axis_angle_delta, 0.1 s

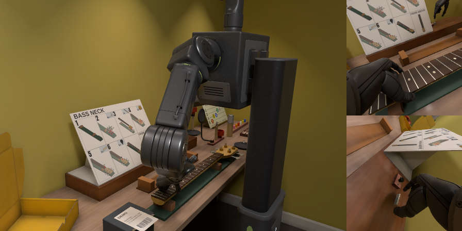R 554 -264 55, 29 -4 -96, 17 98 1, 29, tips 12 10 104, 13 69 105, 6 36 62, -8 34 55, -18 33 50. L 198 126 5, 2 -44 -90, -100 -5 0, 34, tips 12 -8 105, 12 -71 105, 5 -38 53, -8 -36 47, -18 -35 43. Base. Camera -350 892 525, 56 -79 -24, -81 -59 3

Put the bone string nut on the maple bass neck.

right position: 2.2 1.0 0.0; rotation: -0.07 -0.10 0.99 9.5; gripper: 2.9; thumb: 0.0 0.0 0.0; index: 0.0 -0.1 0.0; middle: 0.0 0.0 0.0; ring: 0.0 0.0 0.0; little: 0.0 0.0 0.0
left position: 0.0 0.0 0.1; gripper: 1.9; thumb: 0.2 -1.4 -0.1; index: 0.2 1.5 -0.1; middle: 0.0 0.0 0.0; ring: 0.0 0.0 0.0; little: 0.0 0.0 0.0
base: 0.0 0.0 0.0
